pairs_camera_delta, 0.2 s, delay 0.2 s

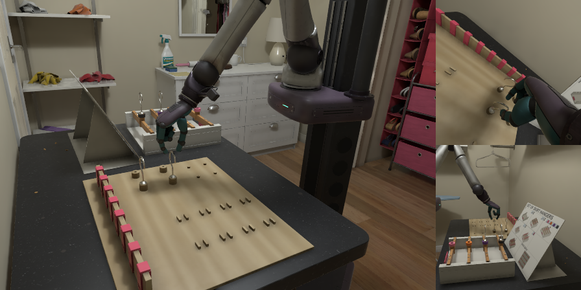R -132 10 929, -3 93 37, -88 15 -44, 13, tips 15 27 124, 15 67 125, 6 44 75, -10 40 66, -22 39 60. Base. Camera 1223, 3 -93 -37

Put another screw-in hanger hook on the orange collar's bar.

position x=+0 y=+6 z=+3 rotation rx=+0.2 ry=-0.7 rz=+0.2 grip=+1 thumb thumb_x=+0 thumb_y=+0 thumb_z=+0 index index_x=+0 index_y=+0 index_z=+0 middle middle_x=+0 middle_y=+0 middle_z=+0 ring ring_x=+0 ring_y=+0 ring_z=+0 little little_x=+0 little_y=+0 little_z=+0 | base forward=+0 left=+0 turn_left=+0.0
